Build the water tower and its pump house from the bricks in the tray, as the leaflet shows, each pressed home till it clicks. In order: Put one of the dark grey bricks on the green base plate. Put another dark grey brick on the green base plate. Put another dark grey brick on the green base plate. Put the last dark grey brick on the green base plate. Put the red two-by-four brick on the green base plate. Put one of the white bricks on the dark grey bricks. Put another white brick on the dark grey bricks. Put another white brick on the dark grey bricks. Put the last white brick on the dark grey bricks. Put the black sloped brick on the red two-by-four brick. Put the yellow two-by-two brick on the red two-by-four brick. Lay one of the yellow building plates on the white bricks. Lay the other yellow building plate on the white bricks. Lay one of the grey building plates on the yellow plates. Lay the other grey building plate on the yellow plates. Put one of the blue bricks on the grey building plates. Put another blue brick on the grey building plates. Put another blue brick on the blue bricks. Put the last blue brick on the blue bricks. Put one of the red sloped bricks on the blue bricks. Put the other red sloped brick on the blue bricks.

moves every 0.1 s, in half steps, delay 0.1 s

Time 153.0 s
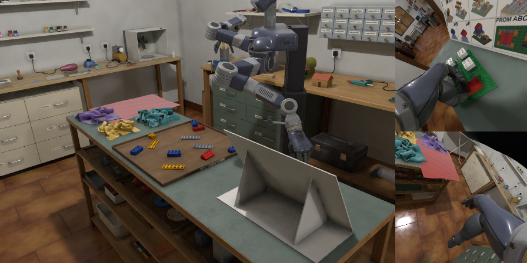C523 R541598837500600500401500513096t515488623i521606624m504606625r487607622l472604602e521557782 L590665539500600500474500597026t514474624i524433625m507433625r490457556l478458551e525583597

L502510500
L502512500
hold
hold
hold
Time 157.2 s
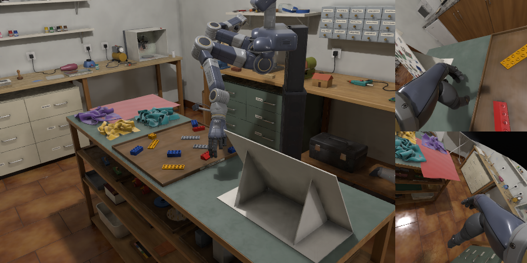C523 R541598837500600500401500513096t515488623i521606624m504606625r487607622l472604602e521557782 L503656564500600500520500598043t515483624i524424625m506424625r490460566l479461560e502562652

L392500573500522500500e501504573
L397500578500522502500e507500568
L402500584500524502500e509506568
L407500589502522500500e510518573
L412498594502522500500e514522577
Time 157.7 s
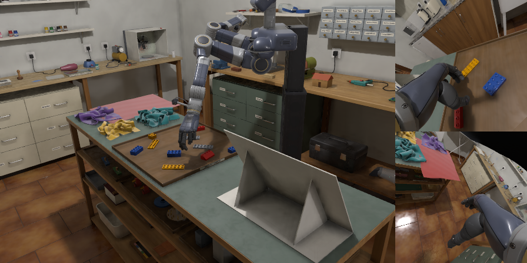C523 R541598837500600500401500513096t515488623i521606624m504606625r487607622l472604602e521557782 L474656586500600500540500592043t515483624i524424625m506424625r490460566l479461560e503564672

L417500599500522500500e518526576
L422500602500520500500e522530575
L424498604500520502500e523534567
L426500605500520502500e526536562
L427500607500518500500e527538556
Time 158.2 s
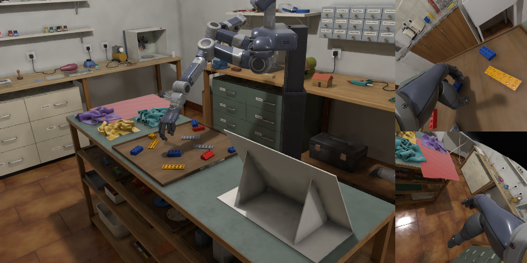C523 R541599837500600500401500513096t515488623i521606624m504606625r487607622l472604602e521557782 L452656615500600500557500582043t515483624i524424625m506424625r490460566l479461560e510571692

L426500605500516500500e523542545
L429500601502516500500e516538530
L439502589502514502500e512532520
L449506575500512502500e504532509
L465510551
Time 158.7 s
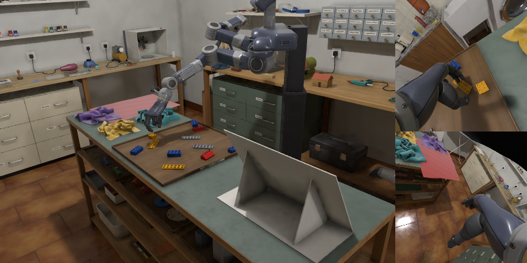C523 R541599837500600500401500513096t515488623i521606624m504606625r487607622l472604602e521557782 L434657641500600500568500573043t515483624i524424625m506424625r490460566l479461560e514581700

L479512530500504500500
L492508512
hold
hold
hold
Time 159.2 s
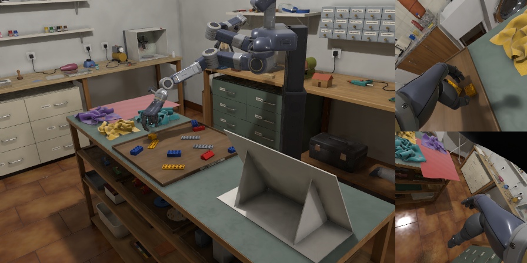C523 R541599837500600500401500513096t515488623i521606624m504606625r487607622l472604602e521557782 L431659645500600499569500572043t515483624i524424625m506424625r490460566l479461560e515584701

hold
L501500496
L501500494
hold
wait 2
L504522499
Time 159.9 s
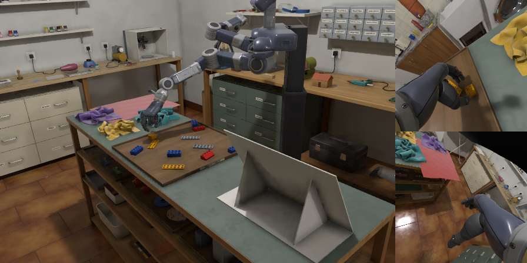C523 R541599837500600500401500513096t515488623i521606624m504606625r487607622l472604602e521557782 L431659645500600500569500572043t515483624i524424625m506424625r490460566l479461560e514584700

L504546501502500502500
L504550499
L502540498t500496500i500504500m500504500e494522489
L502522498t500495500i500505500m500505500e497510493
Li500505500m500505500e497504496
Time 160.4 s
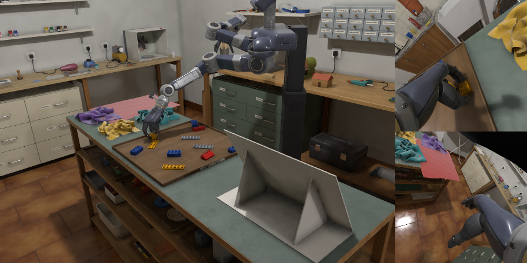C523 R541598837500600500401500513096t515488623i521606624m504606625r487607622l472604602e521556782 L431669645500600500569500572040t515481624i524426625m506426625r490460566l479461560e514590699

Lt500496500i500505500m500505500
Li500505500m500505500
L502498498500502500500t500497500i500505500m500505500
L502498498t500501500i500505500m500505500
Lt500495499i500502499m500502499
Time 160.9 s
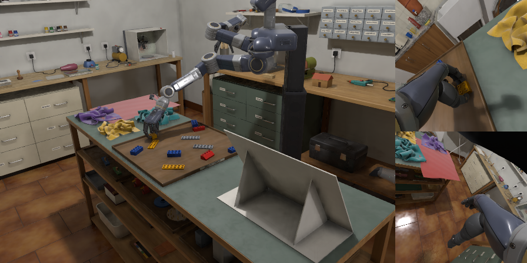C523 R541599837500600500401500513096t515488623i521606624m504606625r487607622l472604602e521557782 L431669645500600500570500572029t515477624i524433626m506433626r490460566l479461560e514589699

Lt501483496i499506498m500506497r500500498l500500498
Lt502472492i498510497m500509496r500500497
L502494498t502472491i498512496m500512495l501500497
L506472497t502473491i498514496m499513495r500500497
L513446492500498500500r500500497l501499497
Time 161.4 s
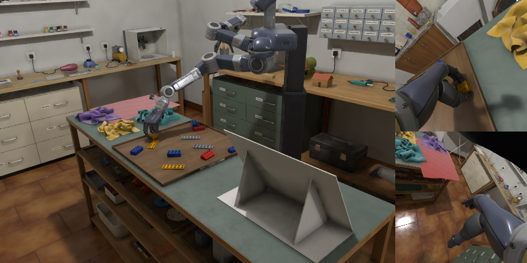C523 R541599837500600500401500513096t515488623i521606624m504606625r487607622l472604602e521557782 L431668645500600500570500572026t515475624i523434625m507434625r490460563l479461557e514588700

L540434472500492500500i499515496m499514495
L572438450500486500500r500500497l500500498e515440517
L595462431500484500500r500500497l500500498e512442510
L606486423500482500500e506448499
L611498420500480498500r499499498l500499498e497454486
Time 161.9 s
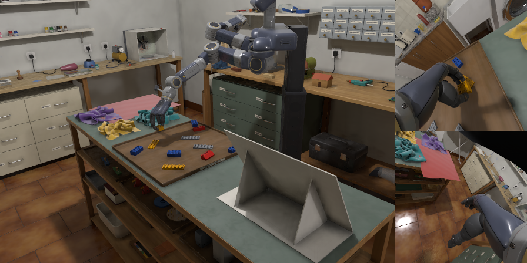C523 R541599838500600500401500513096t515488623i521606624m504606625r487607622l472604602e521557782 L447655633499600500562500578026t515475624i524434625m506434625r491460559l479460554e517573703

L611500420502478498500e492456477
L611502420500478500500e485456466
L611502420500478500500t503473491r500499499l500499499e481454455
L611500420500476498500e480476459
L611500420500476498500e477504466
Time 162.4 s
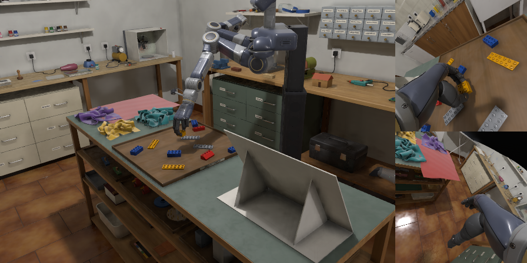C523 R541599837500600500401500513096t515488623i521606624m504606625r487607622l472604602e521557782 L477655612499600501544500590026t515475624i524434625m506434625r490459557l478459552e513560693

L611500420500476500500r500499499l500499499
L611502420500476500500
L611502420500476498500
L611500420500476498500e464546438
L611500420500476500500e463542423
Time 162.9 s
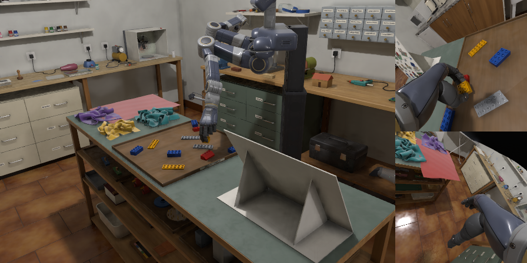C523 R541599837500600500401500513096t515488623i521606624m504606625r487607622l472604602e521557782 L507655591500600501523499597026t515475624i524434625m506434625r490458556l478458551e505570681

L612500422500476500500e467540411
L612500422500476500500e474538395
L611502420500476500500e481536388
L611502420500476500500e493532377
L612500422498478500500e505530375
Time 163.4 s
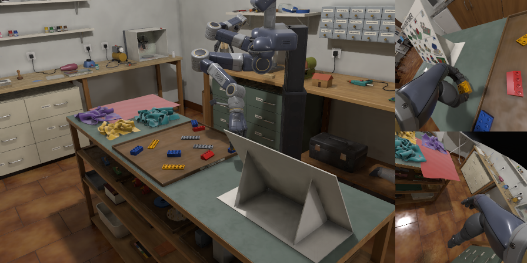C523 R541599837500600500401500513096t515488623i521606624m504606625r487607622l472604602e521557782 L537656569500600501500499600026t515475624i524434625m506434625r490458556l478458551e499581651

L612498422498478500500e519522374
L612500422500478498500e534520376
L610500424500480498500e541518384
L606500427498482500500e553516390
L596504435498484500500e556516406
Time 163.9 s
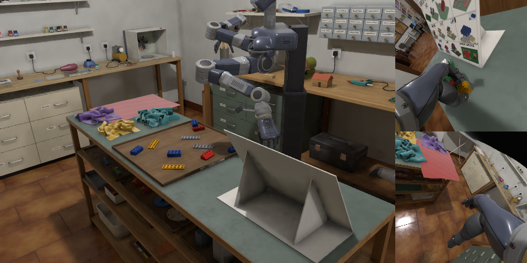C523 R541599837500600500401500513096t515488623i521606624m504606625r487607622l472604602e521557782 L567656548500600501481499598026t515475624i524434625m506434625r490458556l478458551e508586617

L579506446500486500500e550512428
L554512463e536510453
L532512478498496498500e525516473
L517508491
hold
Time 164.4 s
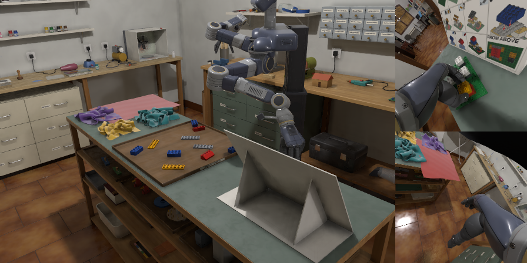C523 R541598837500600500401500513096t515488623i521606624m504606625r487607622l472604602e521557782 L582658537500600501472499596026t515475624i524434625m506434625r490458556l478458551e517589605

hold
hold
hold
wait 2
L500500502
hold
